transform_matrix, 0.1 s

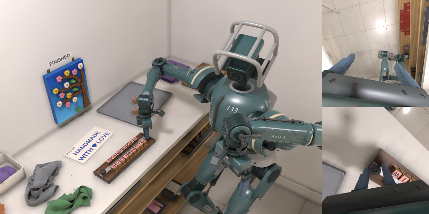R 343 -310 845, 0 0 -100, 27 96 0, 33. L 369 348 1164, 0 0 -100, 0 -100 0, 110. Base. Camera 866 832 1927, -38 -71 -59, -88 48 -1
right matrix: -0.963 0.270 0.005 0.343 0.270 0.963 -0.001 -0.310 -0.005 0.000 -1.000 0.845; gripper: 0.033
left matrix: 1.000 0.001 0.001 0.369 0.001 -1.000 -0.001 0.348 0.001 0.001 -1.000 1.164; gripper: 0.110
base: 0.000 0.000 0.000

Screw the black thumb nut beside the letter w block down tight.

right matrix: -0.998 0.067 0.005 0.343 0.067 0.998 -0.001 -0.310 -0.005 -0.001 -1.000 0.845; gripper: 0.014
